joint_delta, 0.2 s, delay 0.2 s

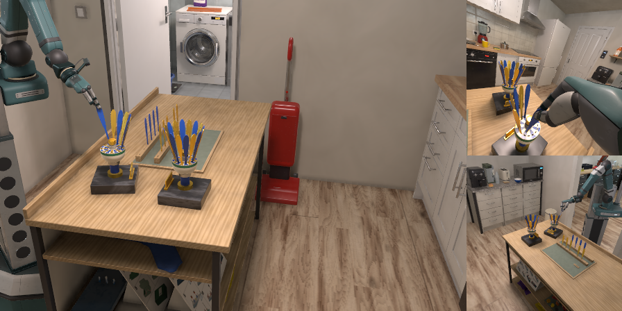R joints 78 12 139 -28 32, 190 -480 298, 39 -32 -86, -24 -94 24, 0, tips 16 38 124, 17 51 125, 6 45 63. Torso joints 730. Base. Camera -400 -1989 882, 57 69 -45, 78 -62 3

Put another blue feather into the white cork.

R497507507486501500t501509497i500497498m500500500 B500500500
